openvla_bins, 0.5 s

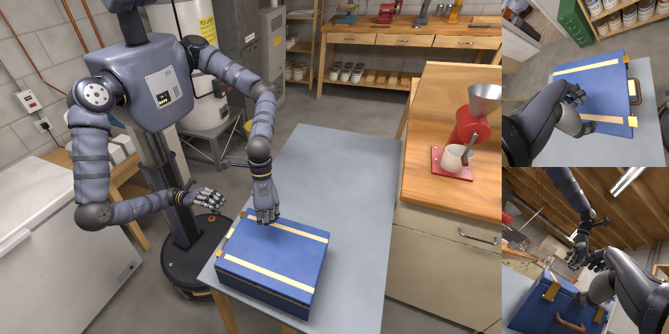R -111 140 921, 86 50 -13, 25 -62 -74, 58, tips 15 11 124, 21 83 125, 4 83 125, -13 84 122, -27 85 109. L 32 147 842, 6 58 81, -12 -80 58, 46, tips 15 -17 124, 21 -79 125, 4 -77 125, -13 -78 122, -28 -81 109. Base. Camera 854, -9 -76 -64

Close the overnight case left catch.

114 124 109 135 118 138 197 128 121 128 128 136 128 128 136 128 128 135 127 128 135 126 131 94 136 110 129 126 167 128 133 128 128 122 128 128 122 128 128 123 128 128 123 128 128 128 128
